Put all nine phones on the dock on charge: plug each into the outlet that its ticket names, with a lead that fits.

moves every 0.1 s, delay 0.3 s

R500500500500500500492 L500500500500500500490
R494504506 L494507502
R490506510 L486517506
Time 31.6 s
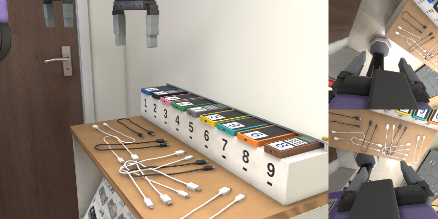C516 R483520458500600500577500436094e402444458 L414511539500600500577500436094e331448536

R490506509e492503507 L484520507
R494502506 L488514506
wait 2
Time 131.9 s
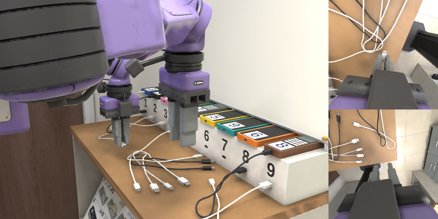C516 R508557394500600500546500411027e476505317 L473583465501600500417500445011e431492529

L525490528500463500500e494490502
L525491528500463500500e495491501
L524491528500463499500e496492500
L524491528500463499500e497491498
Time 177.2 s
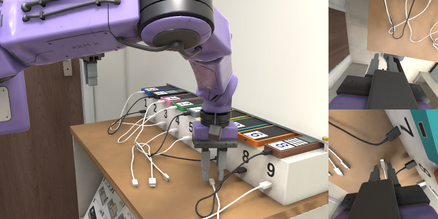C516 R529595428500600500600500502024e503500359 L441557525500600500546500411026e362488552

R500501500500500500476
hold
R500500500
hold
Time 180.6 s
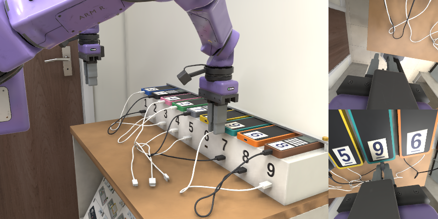C516 R533572446500600500545500411011e500483377 L441557525500600500546500411026e362488552

R512499506
hold
R508499504
R504500502
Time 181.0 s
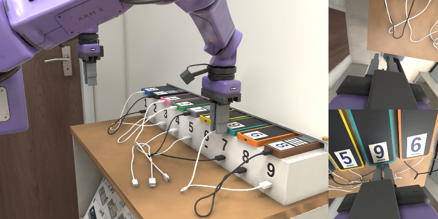C516 R534571447499600500546500411011e500484378 L440557525501600500546500411026e362488552

R500500499
R499499499
hold
hold
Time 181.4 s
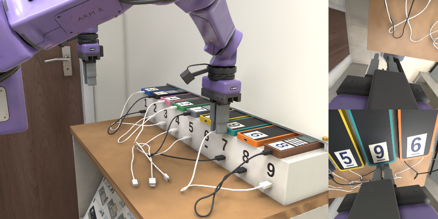C516 R534572447500600500545500411011e500484378 L440557525500600500546500411026e362488552

R499499500
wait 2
R499499500500500500515
R499499500500500500512
hold
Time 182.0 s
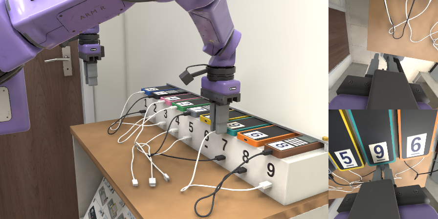C516 R534572447501600500545500411011e500483377 L441558525500600500546500411026e362488552

hold
R498494498500502500500e499498495
R493483496500505500500e496491491
R487478494500512499500e492484489
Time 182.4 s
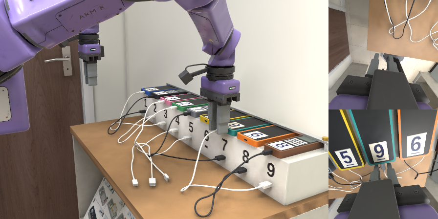C516 R534571447501600500545500411023e500483377 L441557525500600500546500411026e362488552

R480482491500521498500
R474491489500529498500
R471497487500534498500
R469499486500536498500e483474496
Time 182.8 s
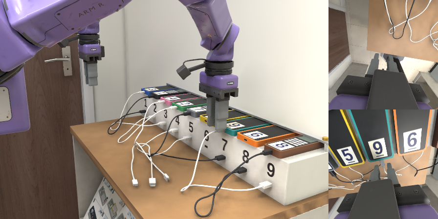C516 R530566445502600501534500406023e497478374 L441558525500600500546500411026e362488552

R469500485499537497500e481474498
R468500485499538497500
R469501485499538498500
R470504485499538498500
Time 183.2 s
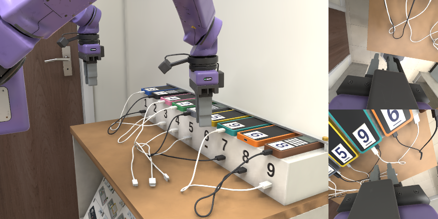C516 R522565441505600499499499400023e492469372 L441558525500600500546500411026e362488552

R471508486499538498500e479478514
R473512487498538498500e481482518
R475516488498538498500e484486523
R477521489498538498503
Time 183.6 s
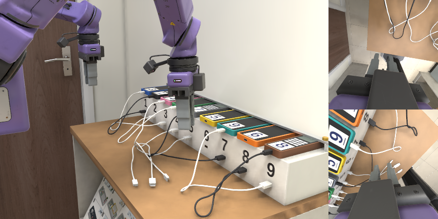C516 R510566435507600495451500413023e484460375 L441557525500600500546500411026e362488552

R479524489498538498500
R479526490498538499500e481493543
R479527490498538499500e475495551
R481526491497536499500e473498553
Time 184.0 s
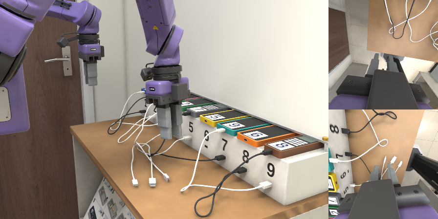C516 R503572432507599491421500438026e478456384 L441557525500600500546500411026e362488552

R483524492498532499500e475503548
R488517494498524499500e482504535
R493510496499514499500
hold
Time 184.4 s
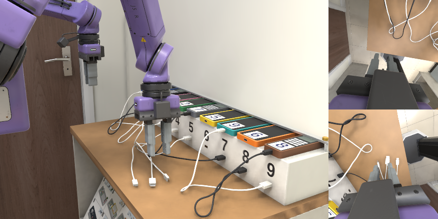C516 R496581429503599485402499478026e470455401 L441558525500600500546500411026e362488552

hold
hold
hold
R500510504
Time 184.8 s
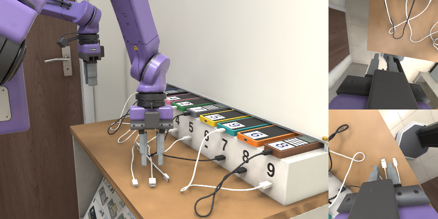C516 R493584427501599484400500495026e467456406 L441558525500600500546500411026e362488552

R500520508
R500527510
R500527509501499500500
R500524506
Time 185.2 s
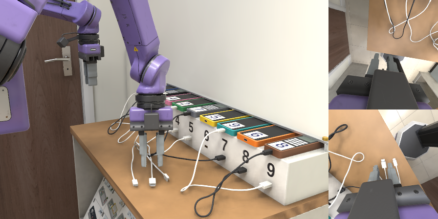C516 R493587428501599484400500495026e468458409 L441557525500600500546500411026e362488552

R499519502
hold
R500505500
hold
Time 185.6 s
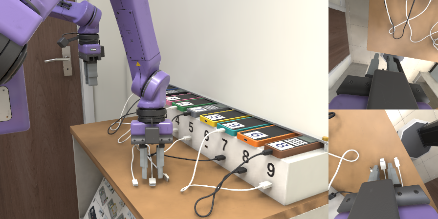C516 R493596431501599484400500494026e471464415 L441558525500600500546500411026e362488552

R500500500500500500474
R500500500
hold
hold
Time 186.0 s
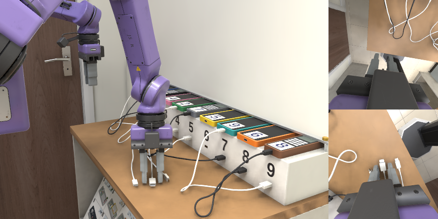C516 R493597431501599485400500494022e471465415 L441558525500600500546500411026e362488552

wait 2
R500485500500499500500
R501471501500496500500
R504461504500488500500e489475475
R506461506499480500500e492478473
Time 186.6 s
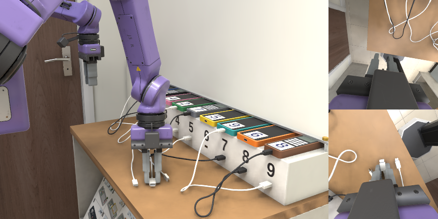C516 R493596431501599485400500494015e471464415 L441558525500600500546500411026e362488552

R509468509499472500500
R513476512499467500500
R515485516500465500500
R516491518500464500500
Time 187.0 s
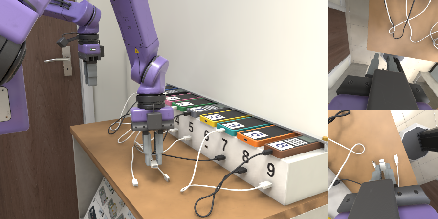C516 R495583433504599485403500474015e468456407 L441557525500600500546500411026e362488552

R517495520500464500500
R518497520500464500500e517508492
R519498521500464500500e519510492
R519500522500465500500e520511492
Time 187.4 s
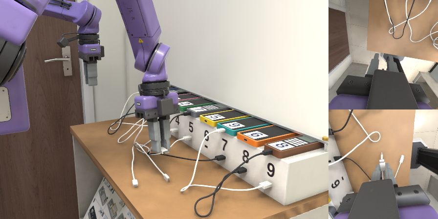C516 R500579438510599488423500437015e470456403 L441558525500600500546500411026e362488552

R519501522500465499500e520513493
R518502522501465499500
R518504521501464499500
R517506521501464500500
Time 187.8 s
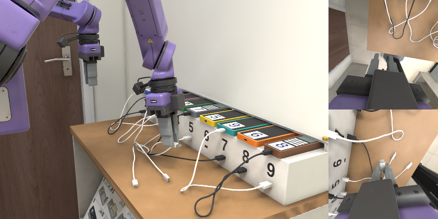C516 R506579446514599492455499410015e477460401 L441557525500600500546500411026e362488552

R517508520500464500500
R517509520500464499500e523523492
R516511520500464499500
R516513520501466499500
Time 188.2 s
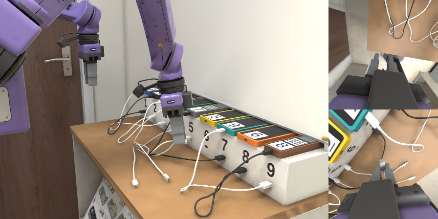C516 R512581453516599499496500400015e484466398 L441557525500600500546500411026e362488552

R516517517501472500500
R516521515501479500500
R516518512500488500500
R515512510500494499500
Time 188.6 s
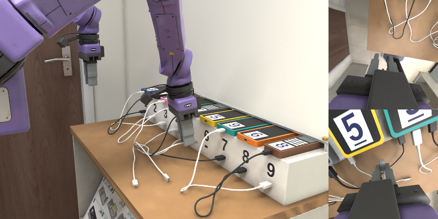C516 R518585460515599506536500407015e492475396 L441557525500600500546500411026e362488552

R510505506
R505501503
hold
hold
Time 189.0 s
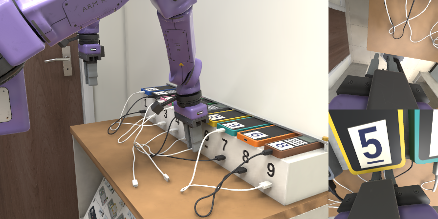C516 R523590464515599507546500411015e495481398 L441558525500600500546500411026e362488552

hold
R502500500
R503500501500500501500
R505500502
R507500503
